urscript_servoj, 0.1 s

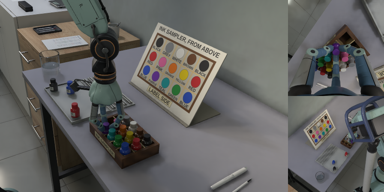R joints -2 38 107 -1 27 -41, 457 13 807, 0 -1 -100, 72 70 -1, 17, tips 0 -16 147, 14 9 147, -15 8 147. Torso joints 274. Base. Camera 479 -731 1343, 10 86 -51, 100 -9 4
servoj([-0.0295, 0.6670, 1.8743, -0.0261, 0.4629, -0.7202])
rq_move(224)
set_thumb([0.000, -0.016, 0.147])
set_index([0.014, 0.009, 0.147])
set_middle([-0.015, 0.008, 0.147])
set_torso([0.274])
set_base([0.000, 0.000, 0.0000])

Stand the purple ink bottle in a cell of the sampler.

servoj([-0.0295, 0.6538, 1.8779, -0.0251, 0.4726, -0.7214])
rq_move(207)
set_thumb([0.000, -0.023, 0.147])
set_index([0.020, 0.012, 0.146])
set_middle([-0.020, 0.011, 0.147])
